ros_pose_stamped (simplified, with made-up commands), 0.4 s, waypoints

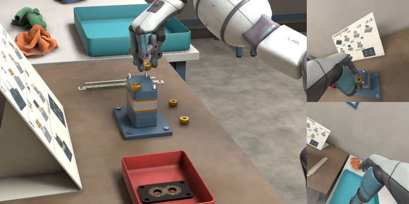R 545 -429 445, 0 0 -100, 100 0 0, 119, tips 21 -14 152, 30 130 154, 6 130 155. L 684 120 152, 0 -1 -100, -81 -59 1, 7, tips 22 -40 153, 24 -78 155, 9 -56 79. Camera 837 1342 585, -12 -91 -40, -99 13 1
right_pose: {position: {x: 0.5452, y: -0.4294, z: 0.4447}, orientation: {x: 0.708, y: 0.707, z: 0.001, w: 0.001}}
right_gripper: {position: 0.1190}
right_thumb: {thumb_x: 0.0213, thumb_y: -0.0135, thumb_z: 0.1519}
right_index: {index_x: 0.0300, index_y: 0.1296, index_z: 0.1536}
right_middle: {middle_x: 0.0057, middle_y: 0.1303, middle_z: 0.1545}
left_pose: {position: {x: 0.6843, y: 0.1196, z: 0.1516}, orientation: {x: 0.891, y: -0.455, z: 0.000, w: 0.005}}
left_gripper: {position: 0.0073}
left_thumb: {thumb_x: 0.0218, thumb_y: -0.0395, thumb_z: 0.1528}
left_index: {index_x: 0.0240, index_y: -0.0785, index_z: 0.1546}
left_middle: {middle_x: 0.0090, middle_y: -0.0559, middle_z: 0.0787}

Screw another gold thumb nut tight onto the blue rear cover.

right_pose: {position: {x: 0.5449, y: -0.4292, z: 0.4445}, orientation: {x: 0.707, y: 0.707, z: 0.001, w: 0.001}}
left_pose: {position: {x: 0.6871, y: 0.1194, z: 0.1486}, orientation: {x: 0.914, y: -0.406, z: -0.001, w: -0.002}}
left_gripper: {position: 0.0000}
left_thumb: {thumb_x: 0.0228, thumb_y: -0.0515, thumb_z: 0.1498}
left_index: {index_x: 0.0250, index_y: -0.0654, index_z: 0.1506}
left_middle: {middle_x: 0.0090, middle_y: -0.0560, middle_z: 0.0787}
